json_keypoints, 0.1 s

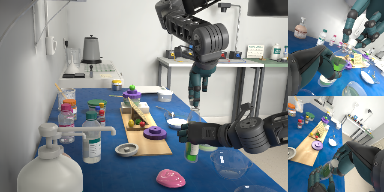R 292 40 193, 0 0 -100, -21 -98 0, 23, tips 15 23 124, 24 61 125, 6 61 125, -10 43 55. L 291 43 89, -4 -89 -46, -99 9 -10, 33, tips 16 -23 124, 21 -71 125, 4 -71 125, -13 -70 121. Base. Camera 584 889 433, -15 -96 -25, -99 14 3
{"right": {"points": [292.9, 40.2, 313.4, 296.9, 61.2, 193.4, 287.9, 19.2, 193.4], "thumb": [14.6, 23.1, 124.2], "index": [23.8, 61.5, 125.4], "middle": [6.1, 60.6, 124.8], "ring": [-10.1, 43.0, 55.0]}, "left": {"points": [295.4, 149.2, 144.6, 264.9, 45.3, 86.5, 317.4, 40.4, 91.9], "thumb": [15.6, -23.4, 124.2], "index": [20.7, -71.4, 124.9], "middle": [3.6, -71.3, 125.3], "ring": [-12.5, -69.8, 120.9]}, "base": [0.0, 0.0, 0.000]}

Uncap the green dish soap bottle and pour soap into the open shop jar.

{"right": {"points": [292.7, 40.1, 313.9, 295.2, 53.6, 193.9, 289.4, 26.4, 193.9], "thumb": [15.6, 40.1, 120.7], "index": [21.8, 54.0, 123.4], "middle": [6.0, 54.0, 122.1], "ring": [-10.1, 43.0, 55.1]}, "left": {"points": [295.1, 149.2, 144.6, 271.9, 44.6, 87.4, 309.5, 41.0, 91.1], "thumb": [17.2, -58.3, 111.3], "index": [20.8, -53.4, 119.9], "middle": [4.2, -58.7, 121.1], "ring": [-12.2, -66.2, 120.1]}, "base": [-0.1, 0.0, 0.000]}
